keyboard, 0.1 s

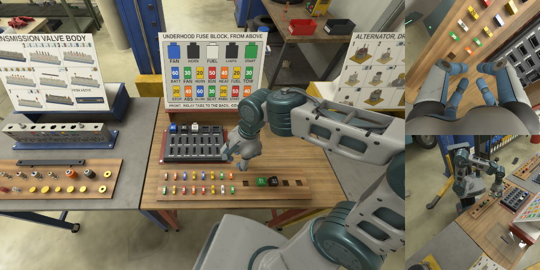R 130 560 299, -1 100 1, -1 -1 100, 32, tips 0 -25 158, 25 0 157, 0 25 157, -26 0 157. Base. Head 29 54. Camera 677, 0 81 58, 100 0 0

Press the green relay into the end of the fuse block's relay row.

> d19 f2 s13
